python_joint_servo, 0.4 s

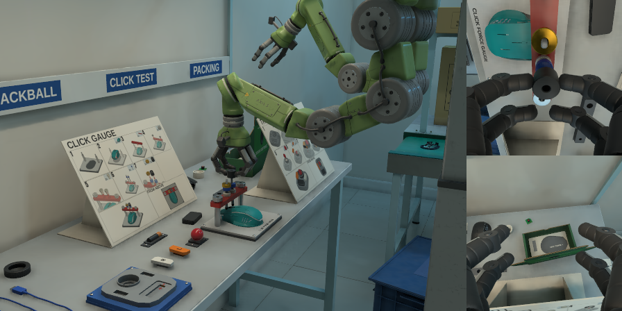R joints 22 -2 80 65 57 -127 125, 603 -352 429, 67 -6 -74, -9 -100 0, 74, tips 18 -45 146, 18 45 147, -18 45 147, -18 -45 147. L joints -10 -13 63 60 57 -139 -116, 489 112 133, 0 -7 -100, 100 -1 0, 22, tips 19 20 131, 18 -17 131, -18 -14 130, -18 14 130. Torso joints 777. Base. Camera -142 1380 562, 43 -86 -25, -89 -45 1
right.servo_j([0.377, -0.033, 1.393, 1.132, 0.987, -2.219, 2.182])
right.gripper.move(0.074)
right.move_thumb(0.018, -0.045, 0.146)
right.move_index(0.018, 0.045, 0.147)
right.move_middle(-0.018, 0.045, 0.147)
right.move_ring(-0.018, -0.045, 0.147)
left.servo_j([-0.166, -0.235, 1.102, 1.039, 1.000, -2.428, -2.030])
left.gripper.move(0.022)
left.move_thumb(0.019, 0.020, 0.131)
left.move_index(0.018, -0.017, 0.131)
left.move_middle(-0.018, -0.014, 0.130)
left.move_ring(-0.018, 0.014, 0.130)
torso.move(0.777)
base.move(0.000, 0.000, 0.000)

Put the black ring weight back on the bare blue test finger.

right.gripper.move(0.075)
left.servo_j([-0.167, -0.235, 1.048, 1.062, 0.956, -2.369, -2.075])
left.gripper.move(0.024)
left.move_thumb(0.019, 0.021, 0.131)
left.move_index(0.018, -0.018, 0.131)
left.move_middle(-0.018, -0.015, 0.130)
left.move_ring(-0.018, 0.015, 0.130)
